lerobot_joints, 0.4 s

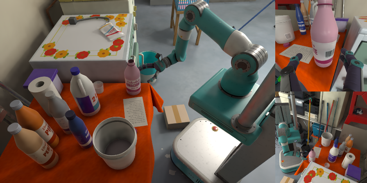R joints 1 63 112 77 91 -114, 456 206 801, 27 94 -22, 96 -27 3, 93, tips 0 -54 122, 10 54 123, -10 53 123. Torso joints 490. Camera -68 696 1462, 52 -42 -74, -68 -74 -5
{"j1.pos": 1.1, "j2.pos": 62.6, "j3.pos": 112.3, "j4.pos": 77.0, "j5.pos": 90.7, "j6.pos": -113.9, "grip.pos": 88, "thumb_x.pos": 0.0, "thumb_y.pos": -54.2, "thumb_z.pos": 122.3, "index_x.pos": 9.7, "index_y.pos": 53.8, "index_z.pos": 123.4, "middle_x.pos": -9.7, "middle_y.pos": 53.3, "middle_z.pos": 123.2, "t1.pos": 489.9}

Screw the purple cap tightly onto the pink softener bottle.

{"j1.pos": 8.3, "j2.pos": 55.8, "j3.pos": 117.3, "j4.pos": 55.4, "j5.pos": 86.1, "j6.pos": -121.0, "grip.pos": 61, "thumb_x.pos": 0.0, "thumb_y.pos": -43.4, "thumb_z.pos": 122.2, "index_x.pos": 9.7, "index_y.pos": 34.4, "index_z.pos": 123.2, "middle_x.pos": -9.7, "middle_y.pos": 35.0, "middle_z.pos": 123.0, "t1.pos": 489.9}
